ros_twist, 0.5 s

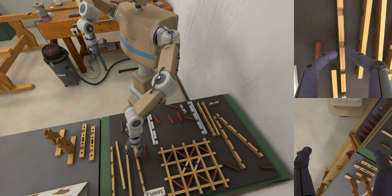R 346 -24 338, 0 0 -100, 0 100 0, 126, tips 0 -74 146, 0 74 147. L 495 504 66, 21 15 -97, 91 -40 14, 22, tips 0 20 146, 0 -19 147. Base. Camera 562 733 881, -37 -48 -79, -76 65 -4

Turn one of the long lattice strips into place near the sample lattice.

right_twist: {linear: {x: 0.000, y: 0.000, z: 0.000}, angular: {x: 0.00, y: 0.00, z: 0.00}}
right_gripper: {position: 0.126}
right_thumb: {thumb_x: 0.000, thumb_y: 0.000, thumb_z: 0.000}
right_index: {index_x: 0.000, index_y: 0.000, index_z: 0.000}
left_twist: {linear: {x: -0.002, y: -0.001, z: -0.002}, angular: {x: 0.00, y: 0.00, z: 0.00}}
left_gripper: {position: 0.022}
left_thumb: {thumb_x: 0.000, thumb_y: 0.000, thumb_z: 0.000}
left_index: {index_x: 0.000, index_y: 0.000, index_z: 0.000}
cmd_vel: {linear: {x: 0.000, y: 0.000}, angular: {z: 0.000}}
